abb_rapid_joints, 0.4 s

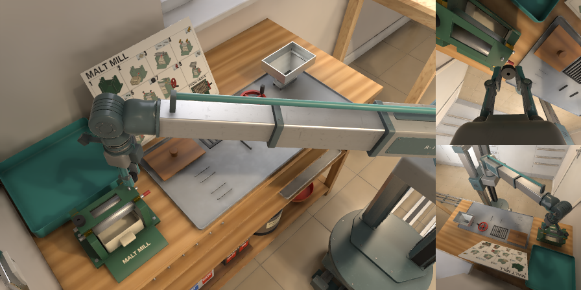R joints 38 99 222 222 0 -99 -163, 758 -545 195, 0 0 -100, -82 -57 0, 27. Torso joints 616. Base. Camera 909 -20 970, -39 -46 -79, -76 65 -1
MoveAbsJ [37.6,98.7,222.5,222.5,0.0,-99.0,-162.6], vmax, fine, tool0;
g_MoveTo 26.6;
Set_torso [615.5];
Set_base [0.0,0.0,0.0];

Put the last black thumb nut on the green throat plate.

MoveAbsJ [37.0,98.8,228.5,228.5,0.0,-98.7,-168.0], vmax, fine, tool0;
g_MoveTo 0.0;
